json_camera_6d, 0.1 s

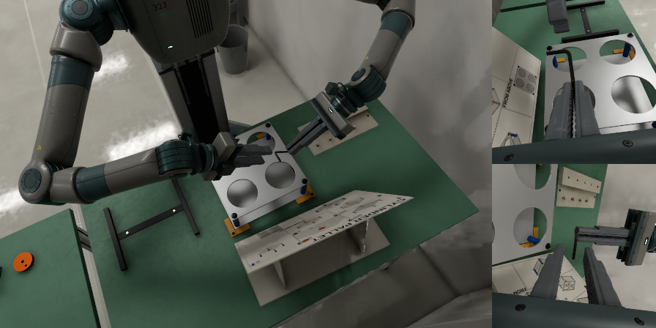R 45 -23 890, 76 -5 64, 48 -63 -61, 29. L 131 -43 953, -68 61 40, -43 -78 46, 5. Base. Camera 1013, -7 -48 -87
{"right": {"position": [0.045, -0.023, 0.890], "rotation": [-0.435, -0.777, 0.456, 0.478, -0.628, -0.614], "gripper": 0.029}, "left": {"position": [0.131, -0.043, 0.953], "rotation": [-0.591, -0.144, -0.794, -0.430, -0.776, 0.461], "gripper": 0.005}, "base": [0.000, 0.000, 0.000]}

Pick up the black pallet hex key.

{"right": {"position": [0.040, -0.032, 0.890], "rotation": [-0.433, -0.773, 0.464, 0.475, -0.633, -0.611], "gripper": 0.029}, "left": {"position": [0.127, -0.051, 0.953], "rotation": [-0.593, -0.149, -0.791, -0.431, -0.771, 0.468], "gripper": 0.000}, "base": [-0.037, -0.001, 0.000]}
